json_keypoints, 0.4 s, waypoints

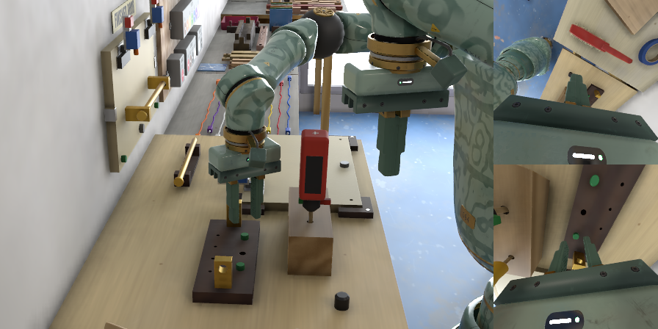R 568 25 69, 0 0 -100, 95 32 0, 30. L 438 339 279, 0 0 -100, 100 9 0, 0. Base. Camera 710 1074 593, -13 -92 -38, -99 14 0
{"right": {"points": [568.5, 25.6, 189.4, 544.6, 17.2, 69.5, 591.7, 33.1, 69.3]}, "left": {"points": [438.6, 338.4, 398.9, 448.3, 339.5, 278.9, 428.4, 337.7, 278.9]}, "base": [0.0, 0.0, 0.000]}

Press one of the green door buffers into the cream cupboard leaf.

{"right": {"points": [568.5, 24.8, 152.7, 544.6, 16.4, 32.9, 591.7, 32.3, 32.6]}, "left": {"points": [438.8, 338.4, 398.8, 448.6, 339.5, 278.7, 428.3, 337.7, 278.8]}}
